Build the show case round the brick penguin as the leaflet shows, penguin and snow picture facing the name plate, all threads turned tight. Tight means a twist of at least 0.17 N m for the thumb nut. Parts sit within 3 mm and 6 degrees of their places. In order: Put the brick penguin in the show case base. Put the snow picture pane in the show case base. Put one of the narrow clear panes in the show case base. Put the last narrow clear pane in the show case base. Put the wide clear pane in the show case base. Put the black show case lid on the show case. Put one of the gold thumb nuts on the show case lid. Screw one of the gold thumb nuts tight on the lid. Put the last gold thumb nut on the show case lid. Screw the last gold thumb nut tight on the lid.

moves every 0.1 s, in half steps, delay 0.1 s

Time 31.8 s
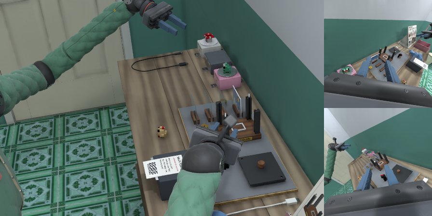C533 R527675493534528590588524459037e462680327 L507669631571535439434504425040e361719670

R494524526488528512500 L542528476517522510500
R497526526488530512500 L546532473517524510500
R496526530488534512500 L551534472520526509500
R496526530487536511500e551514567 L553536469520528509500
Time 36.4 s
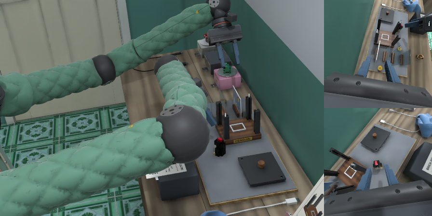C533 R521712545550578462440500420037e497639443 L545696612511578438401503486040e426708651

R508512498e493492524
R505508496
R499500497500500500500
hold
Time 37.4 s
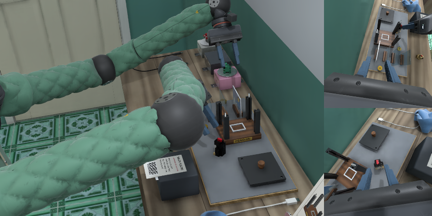C533 R522715547548578459435500424037e495635448 L545696612511578438401503486040e426708651

R517528482
R518530481501500498500
R515524483
R510518487
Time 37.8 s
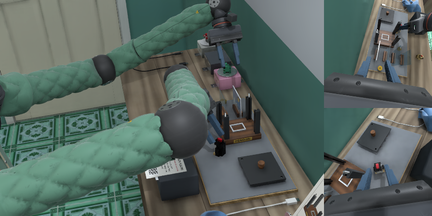C533 R526721543548578459435500424037e496638445 L545696611511578438401503486040e426708651

R504506493
hold
hold
R498496499500500500478
hold
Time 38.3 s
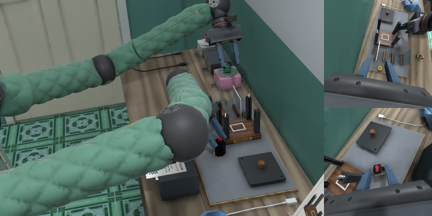C533 R527723542548578459435500424037e497640444 L545696612511578438401503486040e425708651

hold
R499498497
hold
hold
R499478497500494500500
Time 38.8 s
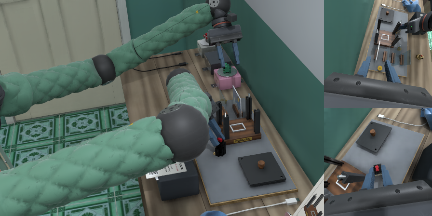C533 R528723542548578459435500424020e497640444 L545695612511578438401503486040e426708651

R500456500500488500500
R500426500500480500500
R499406502500470500500
R502400504500466500500
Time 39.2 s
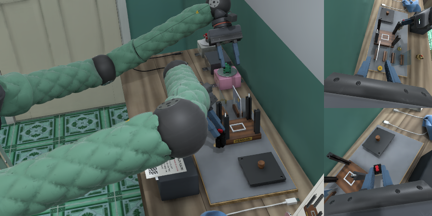C533 R528712543552578465444500417020e496634441 L545696611511578438401503486040e426708651

R505412507500464500500e489460471
R508434510500462500500e493472473
R510450511500462500500e497486473
R514462513503462499500e501498475
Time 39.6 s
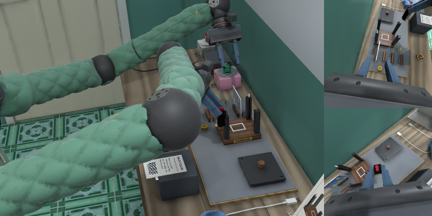C533 R530695545560578481470500405020e493623433 L545695612511578438401503486040e426708651

R513474514503462499500
R513482514500462500500
R511488516500462500500
R514494515501464498500
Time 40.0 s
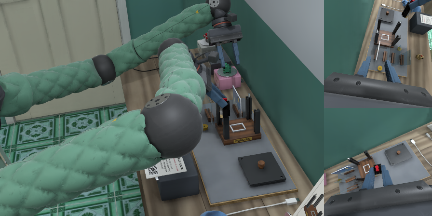C533 R533691548563578499498500400020e493622426 L545695611511578438401503486040e426708651

R513498517501462498500
R513500517502462501500
R514500515502462501500e511530481
R513500517500460500500e510528483
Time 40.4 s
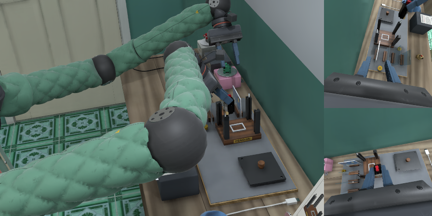C533 R536691552561578516526500403020e494625419 L545696612511578438401503486040e426708651

R511500516500462500500e509528484
R510500515502464501500
R511500516503462499500
R511500516501462498500
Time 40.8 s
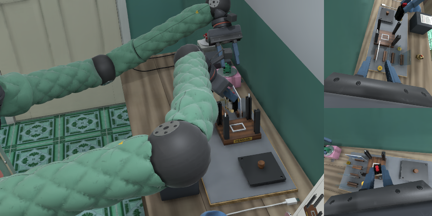C533 R539692556553578533552500415020e495629414 L545696612511578438401503486040e425708651

R511500513500462500500
R510498515500462500500
R510498515503462499500
R510500515502462501500
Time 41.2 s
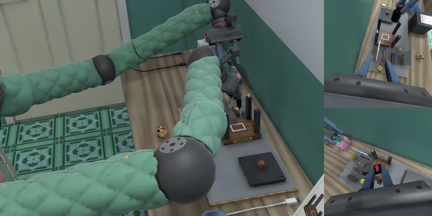C533 R542692560542578547574500433020e497635410 L545696611511578438401503486040e425708651

R509502512500462500500e511546504
R507502511501462498500e511546509
R507506511501462498500e512552512
R506512510500462500500
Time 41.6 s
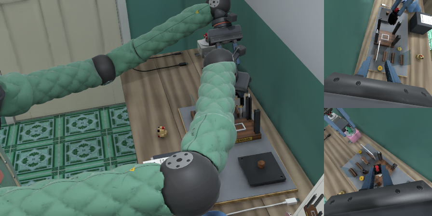C533 R544694563527578557590500457020e498642409 L545696612511578438401503486040e425708651

R503516511500462500500
R502526508502462501500
R501534505502462501500
R499546502501464498500
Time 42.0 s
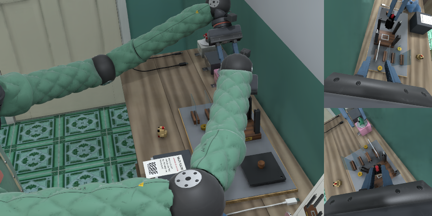C533 R546699566509578562599501485020e500654411 L545696612511578438401503486040e425708651

R496556500501464498500
R493556500500468500500
R492550498500472500500
R494534499500482500500
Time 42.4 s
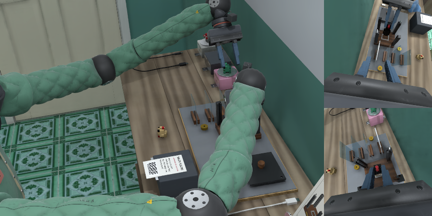C533 R545711566493578563599500511020e502669413 L545696611511578438401503486040e425708651

R497522498500492500500
hold
R498500496
hold
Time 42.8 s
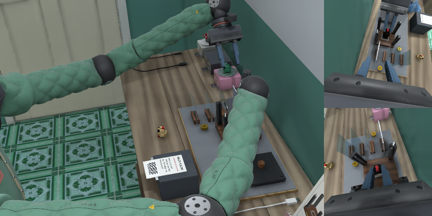C533 R545716566489578562599500517020e502674415 L545695612511578438401503486040e425708651

hold
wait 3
R498498499500498500500
hold
R498500499
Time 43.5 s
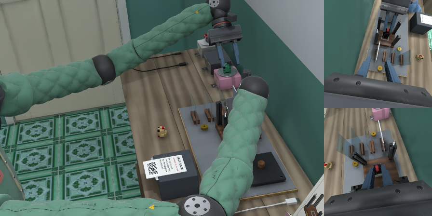C533 R545716566489578562598500517020e502674415 L545696612511578438401503486040e425708651

R498502499
R497502498
R497502498
R498502499
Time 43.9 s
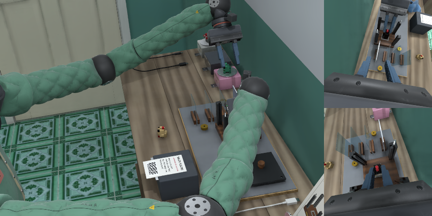C533 R545717567489578562598500518020e502675415 L545696612511578438401503486040e425708651

R499502497
R499500497
hold
hold
